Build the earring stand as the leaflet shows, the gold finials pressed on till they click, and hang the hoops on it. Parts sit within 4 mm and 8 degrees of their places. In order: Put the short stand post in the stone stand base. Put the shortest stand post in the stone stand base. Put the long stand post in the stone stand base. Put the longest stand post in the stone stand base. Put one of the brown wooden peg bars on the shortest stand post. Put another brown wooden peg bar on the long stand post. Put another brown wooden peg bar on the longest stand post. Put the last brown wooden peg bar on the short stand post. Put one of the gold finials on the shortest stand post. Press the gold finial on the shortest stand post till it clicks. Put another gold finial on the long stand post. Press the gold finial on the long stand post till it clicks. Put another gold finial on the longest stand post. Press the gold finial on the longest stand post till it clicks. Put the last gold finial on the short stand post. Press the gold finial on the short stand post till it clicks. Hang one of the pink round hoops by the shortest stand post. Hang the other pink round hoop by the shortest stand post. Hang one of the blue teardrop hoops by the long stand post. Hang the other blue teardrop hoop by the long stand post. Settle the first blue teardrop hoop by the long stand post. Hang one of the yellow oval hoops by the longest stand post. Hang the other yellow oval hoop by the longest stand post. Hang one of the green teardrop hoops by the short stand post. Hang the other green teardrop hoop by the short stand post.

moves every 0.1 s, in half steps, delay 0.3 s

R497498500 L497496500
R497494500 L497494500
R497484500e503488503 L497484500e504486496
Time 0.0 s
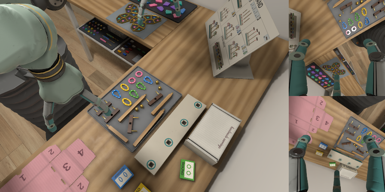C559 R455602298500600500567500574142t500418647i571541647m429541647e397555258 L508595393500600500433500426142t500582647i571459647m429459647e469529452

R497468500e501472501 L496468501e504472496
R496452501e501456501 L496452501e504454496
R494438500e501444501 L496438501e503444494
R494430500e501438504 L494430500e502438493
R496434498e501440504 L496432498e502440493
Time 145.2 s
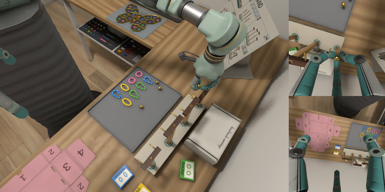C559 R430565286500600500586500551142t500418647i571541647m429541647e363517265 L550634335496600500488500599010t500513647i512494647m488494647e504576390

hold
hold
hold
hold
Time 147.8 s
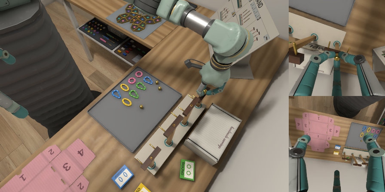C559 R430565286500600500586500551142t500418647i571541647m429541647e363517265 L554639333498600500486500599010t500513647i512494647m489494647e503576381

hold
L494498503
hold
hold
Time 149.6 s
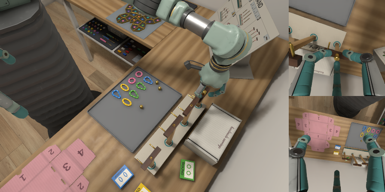C559 R430565286500600500586500551142t500418647i571541647m429541647e363517265 L554640333498600500486500599030t500524646i520489647m480489647e503576380

hold
L494484503
L494472503500500497500
L496462504
L496462504500500494500
L496472504
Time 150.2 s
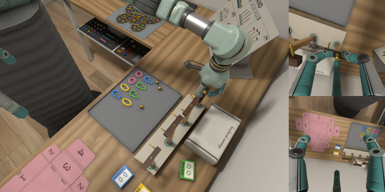C559 R430565286500600500586500551142t500418647i571541647m429541647e363517265 L554640333498600500486500599023t500520647i517491646m483490646e503576380

hold
L496492501
hold
hold
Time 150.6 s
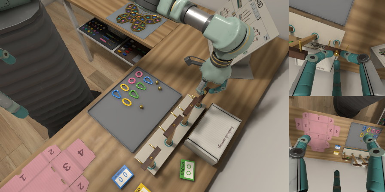C559 R430565286500600500586500551142t500418647i571541647m429541647e363517265 L554635333500600500486500599023t500520646i517491646m483490646e504575383

hold
Lt500496500i497502500m503502500
Lt500495500i496502500m504502500
Li496502500m504502500
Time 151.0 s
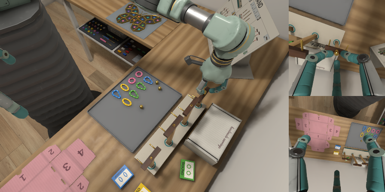C559 R430565286500600500586500551142t500418647i571541647m429541647e363517265 L554634333500600500486500599023t500520646i517491646m483490646e504575383

Lt500495500i496502500m504502500
Lt500495500i496502500m504502500
Lt500495500i496502500m504503500
Lt500495500i495502500m504503500
Lt500495500i495503500m504503500
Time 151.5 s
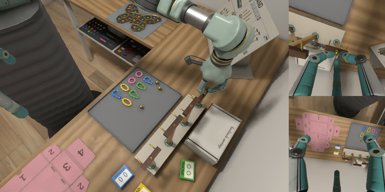C559 R430565286500600500586500551142t500418647i571541647m429541647e363517265 L554634333500600500486500599013t500514647i513493647m487492647e504575383

Lt500495500i495503500m505502500
Lt500496500i495503500m505502500
Lt500496498i495503497m505503497
L496500501t500494497i493504496m507504496
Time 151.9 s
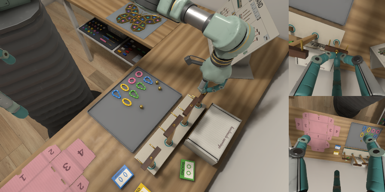C559 R430565286500600500586500551142t500418647i571541647m429541647e363517265 L554634333500600500486500599002t500508647i508495647m491495647e504575383

L496504501i493504496
L493508501
L491508502
L490510504
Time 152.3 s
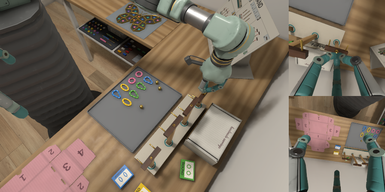C559 R430565286500600500586500551142t500418647i571541647m429541647e363517265 L554635333500600500486500599000t500507647i506496647m493496647e504575383

L491510505
L491512505t500492497i491506495m509506495
L491516505
L491520505
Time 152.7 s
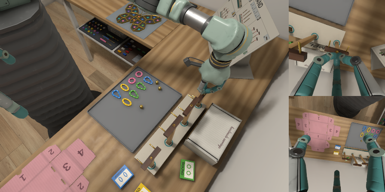C559 R430565286500600500586500551142t500418647i571541647m429541647e363517265 L554636333500600500486500599000t500506647i506496648m493496647e503576383

L493524507
L491528508t500493496
L491530508
L490534509
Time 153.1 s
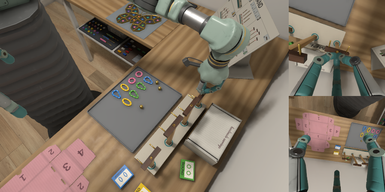C559 R429565286500600500586500551142t500418647i571541647m429541647e364517265 L553637333501600499486501599000t500506647i506496648m493496647e503576384

L500500500500500500500
L503500500501500501500
hold
hold
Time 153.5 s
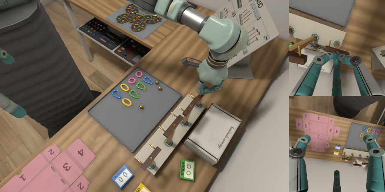C559 R429565286500600500586500551142t500418647i571541647m429541647e364517265 L553637333501600499486501599000t500506647i507495648m493495647e503577384

hold
hold
L491498505
L496486504503500500500
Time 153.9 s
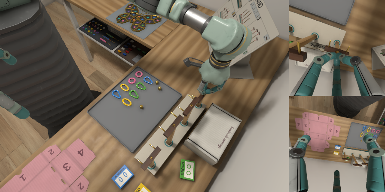C559 R430565286500600500586500551142t500418647i571541647m429541647e364517265 L554637333500600499486501599000t500506647i506496648m493496647e503576384

L497474503
L497472503
Lt500492496i490506494m510506494
L494488503t500491495i489507493m511507493
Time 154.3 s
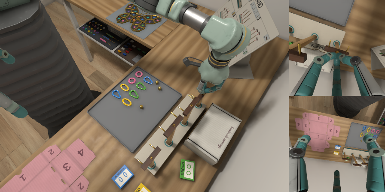C559 R430565286500600500586500551142t500418647i571541647m429541647e364517265 L554636333501600500486500599000t500506647i506496648m493496647e503576384

Lt500490495i488508492m512507493
Lt500489495i487508492m513508492
Lt500488494i486509491m514508491
Li485509490m515509490
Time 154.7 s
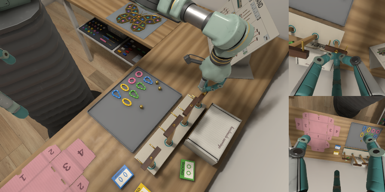C559 R430565286500600500586500551142t500418647i571541647m429541647e363517265 L554634333500600500486500599000t500506647i506496647m494496647e504575385

Lt500494497i492505496m508505496
L497496500t500496498i495504497m505503497
hold
Li494504496
hold
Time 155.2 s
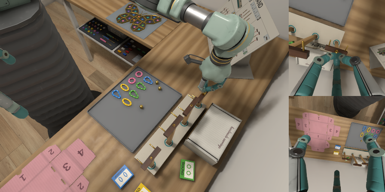C559 R430565286500600500586500551142t500418647i571541647m429541647e363517265 L554634333500600500486500599000t500506647i506495648m494496647e504575384

hold
L488486508500504500500t500498498i496502497m504502497
L479478516501508501500t500505499i502499499m498499499
L462482529504516502500t500512499i509495499m491495499
L444496543504520502500t500514500i511494500m489494500
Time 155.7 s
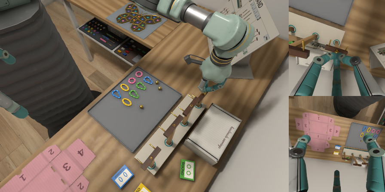C559 R430565286500600500586500551142t500418647i571541647m429541647e363517265 L554634333500600500486500599000t500506647i506495647m493495647e504575384

L427518553504524502500
L418534558503526503500t500505500
L412546558501526504500t500501500i502499500m498499500
L410552555501526504500
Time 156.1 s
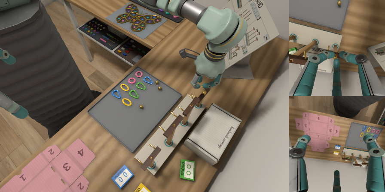C559 R430565286500600500586500551142t500418647i571541647m429541647e363517265 L548632338500600502495498600019t500518647i514491647m485491646e505576391

L407556552500524503500t500499500i500501500m500501500
L406558548500524503500
L407562547499524501500
L412562543496524501500
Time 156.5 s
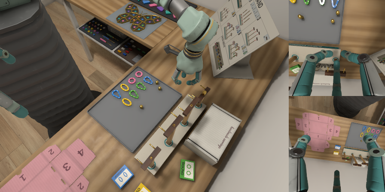C559 R430565286500600500586500551142t500418647i571541647m429541647e363517265 L534640347499600503510497599025t500521647i517489647m482489647e503579407

L425562533494524500500
L441554524494520497500
L463538512496514498500
hold
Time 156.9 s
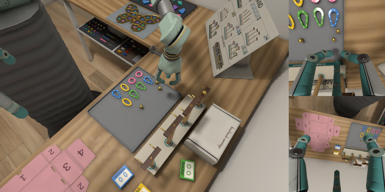C559 R430565286500600500586500551142t500418647i571541647m429541647e363517265 L520651355499600502523498597024t500520647i517490647m482490647e501580420

hold
hold
hold
hold
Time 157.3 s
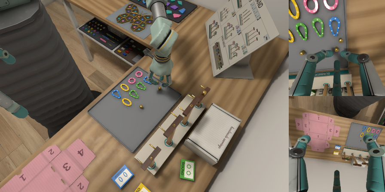C559 R430565286500600500586500551142t500418647i571541647m429541647e363517265 L514657357500600500531500595024t500520647i517490647m482490647e498582425

L497496503
L497498503
L497512503501492499500
L497526500501482499500
L496536498500478500500
L496538498499478499500e485534489
L497534500
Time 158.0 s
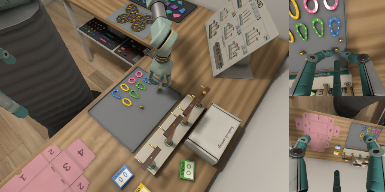C559 R430565286500600500586500551142t500418647i571541647m429541647e363517265 L514658358500600500530500595024t500520647i517490647m482490647e498582425

L496530501
L499524501
L497520503
L497512503
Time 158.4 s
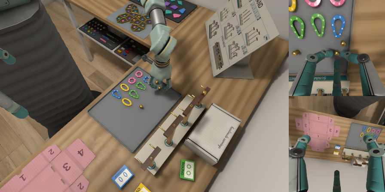C559 R430565286500600500586500551142t500418647i571541647m429541647e363517265 L514664357500600500519500598024t500520647i517490647m482490647e496587423

hold
hold
hold
Lt500494500i494503500m506503500
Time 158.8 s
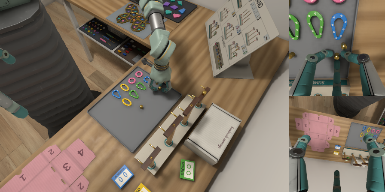C559 R430565286500600500586500551142t500418647i571541647m429541647e363517265 L514668357500600500518500598024t500520647i517490647m482490647e495590423

hold
hold
hold
Lt500498500i498501499m502501499
Lt500497500i497502498m504501499
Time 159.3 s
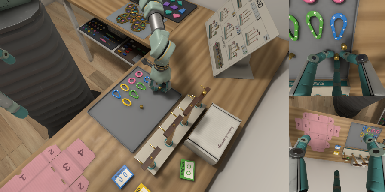C559 R430565286500600500586500551142t500418647i571541647m429541647e363517265 L514669357500600500518500598016t500516647i514492647m486492647e495590423

Lm505502498
Lt500496499i496503497m506502498
Lt500496498i495503497m506503497
L497498500t500496497
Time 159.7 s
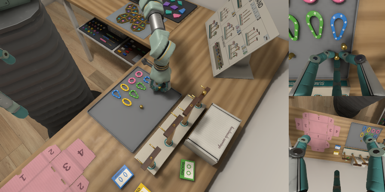C559 R430565286500600500586500551142t500418647i571541647m429541647e363517265 L514669357500600500518500598013t500514647i512493647m487493647e495590423

hold
hold
hold
L497480500
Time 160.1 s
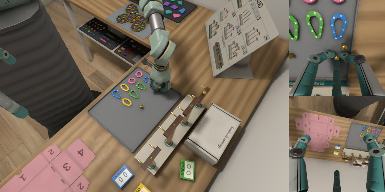C559 R430565286500600500586500551142t500418647i571541647m429541647e363517265 L514669357500600500518500598011t500513647i512493646m489493647e495590423

L499462499
L502436493501500501500
L505418487
L511404474
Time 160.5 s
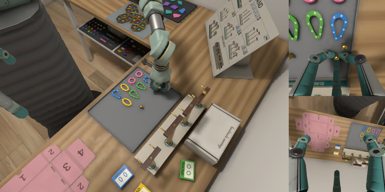C559 R430565286500600500586500551142t500418647i571541647m429541647e363517265 L514668357500600500518500598011t500513646i512493646m489493647e495590423

L516396461501502501500
L524394446500502503500
L530396438
L534402431
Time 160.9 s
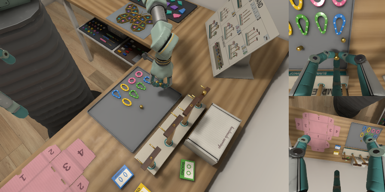C559 R430565286500600500586500551142t500418647i571541647m429541647e363517265 L515657355500600500518500598011t500513646i512493646m489493647e498584422

L536408427
L539414421500502500500
L542418418
L542422416e510484386
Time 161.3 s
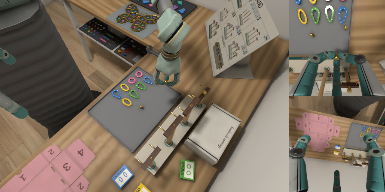C559 R430565286500600500586500551142t500418647i571541647m429541647e363517265 L520640346499600500519500598011t500513646i512493646m489493647e502579414

L545426413
L547436412500502497500
L546448414
L542470424499502496500
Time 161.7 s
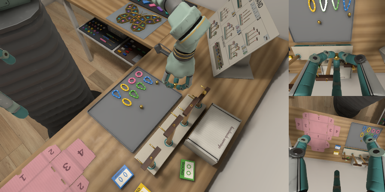C559 R430565286500600500586500551142t500418647i571541647m429541647e363517265 L527627332498600501519500598011t500513646i512493646m489493647e505575398

L533488438
L519500461499500496500
hold
hold
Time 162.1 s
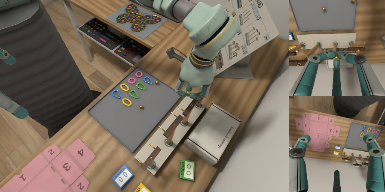C559 R430565286500600500586500551142t500418647i571541647m429541647e363517265 L535618317499600501520500598011t500513646i512493646m489493647e504571380

hold
hold
hold
L496498501
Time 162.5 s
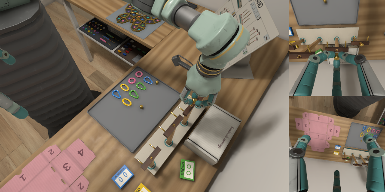C559 R430565286500600500586500551142t500418647i571541647m429541647e364517265 L537619312500600500520500598011t500513646i512493646m489493647e503571373

L496502501
L496504501
L494508503501500501500
L494508503
L496510504
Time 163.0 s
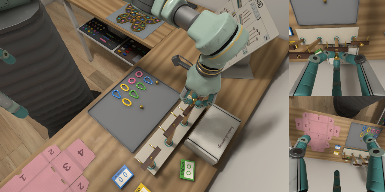C559 R430565286500600500586500551142t500418647i571541647m429541647e364517265 L538619312500600500520500598011t500513646i512493646m489493647e502571373

L496510504501500501500
L496510504
L496508501
L496506501
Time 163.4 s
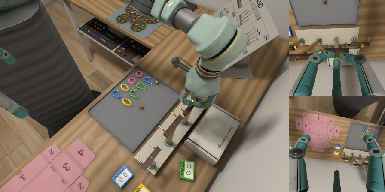C559 R430565286500600500586500551142t500418647i571541647m429541647e364517265 L537621312500600501520499598011t500513646i512493646m489493647e502572373

L496504501
L496502501
L496502501
L496502501
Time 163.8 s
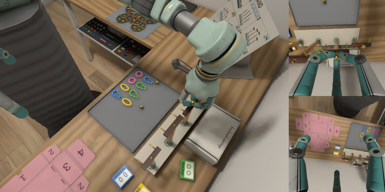C559 R430565286500600500586500551142t500418647i571541647m429541647e364517265 L537623312499600501520499598011t500513646i512493646m489493647e502573372

L494502503
L494502503
hold
hold
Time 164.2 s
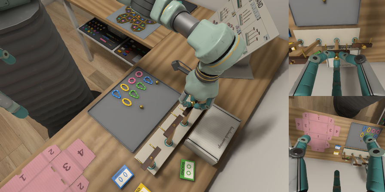C559 R430565286500600500586500551142t500418647i571541647m429541647e364517265 L537624312499600501520499598011t500513646i512493646m489493647e501573372

hold
Lt500507500i505497500m492495500
Lt500510500i508495500m489494499
Lt500512499i511494499m490494498
